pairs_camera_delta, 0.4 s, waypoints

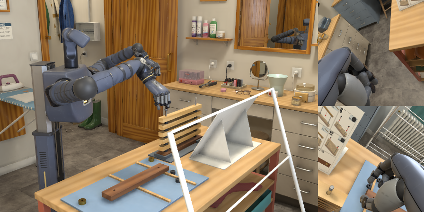R 16 9 1571, 7 93 35, 79 16 -60, 15, tips 15 24 124, 16 65 124, 6 43 73, -10 40 65, -21 39 59. L -31 -171 2209, 3 97 25, -99 -1 17, 0, tips 21 -44 80, 17 -47 124, 6 -44 74, -10 -40 66, -22 -39 60. Base. Camera 687, 0 -97 -26

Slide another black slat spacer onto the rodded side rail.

R: position x=+36 y=+132 z=-101 rotation rx=+9.2 ry=+1.0 rz=-6.9 grip=+4 thumb thumb_x=+0 thumb_y=-2 thumb_z=+1 index index_x=-1 index_y=+5 index_z=+1 middle middle_x=+0 middle_y=+0 middle_z=+2 ring ring_x=+0 ring_y=+0 ring_z=+1 little little_x=+0 little_y=+0 little_z=+1 | L: position x=+1 y=+0 z=+0 rotation rx=+0.1 ry=+0.0 rz=+0.0 thumb thumb_x=+0 thumb_y=+0 thumb_z=+0 index index_x=-1 index_y=-1 index_z=+0 middle middle_x=+0 middle_y=+1 middle_z=+1 ring ring_x=+0 ring_y=+0 ring_z=+0 little little_x=+0 little_y=+0 little_z=+0
